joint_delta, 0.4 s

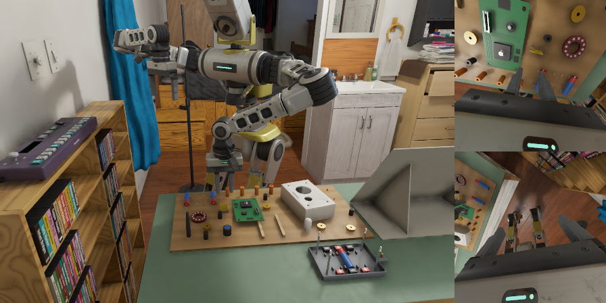R joints 111 41 -86 123 -67 96 -96, 320 -118 327, 0 0 -100, 0 -100 0, 110. L joints 93 50 -120 114 -100 64 110, 375 214 73, 0 0 -100, 70 -71 -1, 31. Torso joints 419. Base. Camera 1013 748 569, -71 -58 -40, -63 78 0

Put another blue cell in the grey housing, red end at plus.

R500500500500500500500500 L463403515473483491582500 B500500500
